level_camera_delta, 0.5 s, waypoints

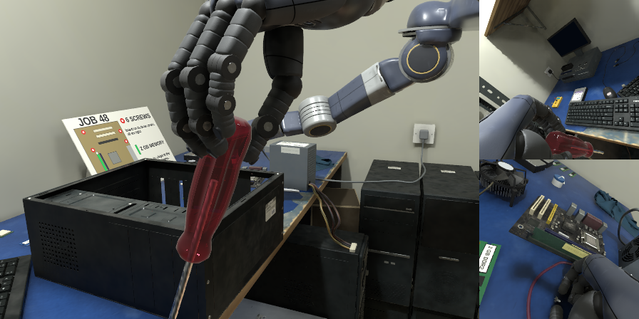R -66 415 1218, -12 99 6, 41 0 91, 7, tips 18 31 106, 18 63 108, 7 43 74, -10 40 66, -22 39 60. L -10 50 266, -25 96 -12, 90 28 33, 23, tips 14 -29 124, 19 -67 124, 4 -67 125, -13 -62 121, -28 -65 109. Base. Camera 411, 0 24 97, 100 2 0

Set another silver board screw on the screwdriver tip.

R500502500500500500493t499505500i500491500m499500500r500500499l500500500 L500500500500500500485t505462482i500523491m501516493r500500500l500499500 B500500500
